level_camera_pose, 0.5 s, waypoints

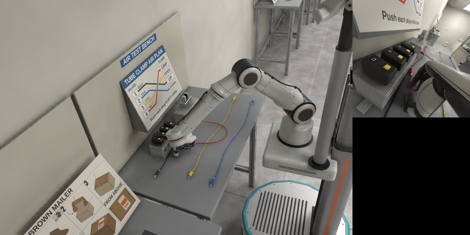R -135 1121 1186, -20 97 11, 36 -3 93, 8, tips 24 46 155, 25 89 157, 9 62 105, -14 57 94, -30 56 85. Base. Camera 1122, -8 60 80, 99 13 0
R466780547480597511536497593008t500500500i500500500m500500500r500500500l500500500 B500500500

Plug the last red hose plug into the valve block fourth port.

R466780547480598511536497593000t500505500i501493500r500501500
